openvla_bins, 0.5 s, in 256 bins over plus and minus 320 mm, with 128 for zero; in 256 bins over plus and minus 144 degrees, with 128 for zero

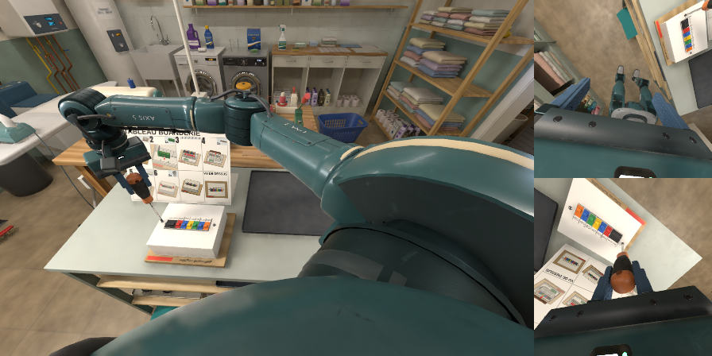R -342 19 502, -1 72 69, -72 47 -50, 32. L -334 100 131, 0 72 69, 70 -49 51, 109. Base. Head -45 44. Camera 626, 0 -72 -70

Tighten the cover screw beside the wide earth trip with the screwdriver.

130 128 128 127 168 166 0 128 128 128 128 128 128 254 128 128 128 128 128
